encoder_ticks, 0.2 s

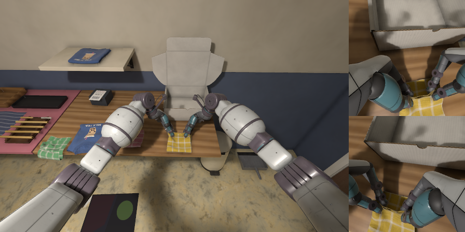R joints 62 25 -46 69 68 -80 45, 748 -68 820, -56 53 -64, 76 2 -65, 0, tips 20 47 154, 30 63 155, 5 62 155. L joints 58 15 -34 67 55 -86 44, 753 13 820, -56 -52 -64, -76 3 65, 0, tips 20 -45 155, 30 -61 154, 6 -61 153. Torso joints 524. Base. Head 0 43. Camera 165 0 1503, 73 0 -68, 0 -100 0
2750,2327,1524,2832,2826,1139,2565,0,20,47,154,30,63,155,5,62,155,2707,2214,1658,2812,2678,1070,2544,0,20,-45,155,30,-61,154,6,-61,153,524,0,0,2048,2047,2538

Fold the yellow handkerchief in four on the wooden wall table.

2754,2325,1524,2826,2826,1138,2562,0,22,53,151,30,63,154,6,67,154,2712,2212,1658,2804,2679,1070,2542,0,22,-53,152,30,-64,154,6,-68,154,524,0,0,2048,2046,2538
